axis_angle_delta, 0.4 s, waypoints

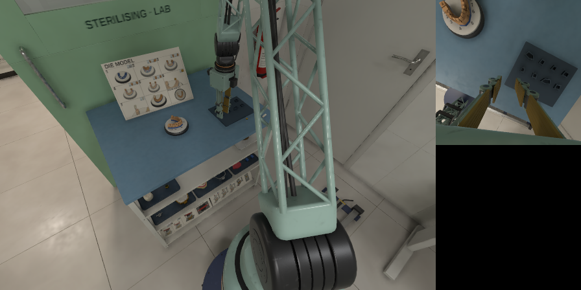R 673 -321 89, 0 1 -100, 31 -95 -1, 42. Base. Camera 43 165 761, 52 -37 -77, -58 -81 0

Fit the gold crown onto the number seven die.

position: -5.8 -12.8 -2.2; rotation: -0.06 0.00 -1.00 15.9
base: 0.0 0.0 0.0
